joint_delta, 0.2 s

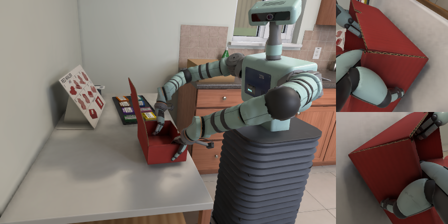R joints 60 53 -61 97 86 -50 -31, 551 -121 840, 43 -7 -90, 4 100 -6, 4, tips 12 32 103, 16 48 104, 4 49 103. L joints 89 58 -104 104 65 -21 -3, 529 118 842, 44 8 -89, -8 100 5, 4, tips 12 -30 103, 18 -45 103, 3 -47 103. Torso joints 229. Base. Camera 793 906 1359, -27 -89 -36, -96 27 5

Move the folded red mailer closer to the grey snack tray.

R500500500503496500505496t505530484i501481491m500493497 L500500500501499501499496t506470484i498517491m502508495 B515443521
